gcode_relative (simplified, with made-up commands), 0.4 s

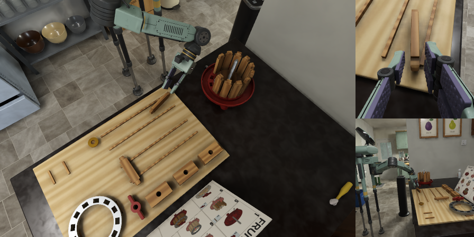R 708 -129 827, 25 -76 -60, -95 -32 0, 27. Base. Camera 1126 -355 1551, -34 22 -91, 53 85 0

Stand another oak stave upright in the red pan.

G91 G1 X1.7 Y-4.7 Z-20.0
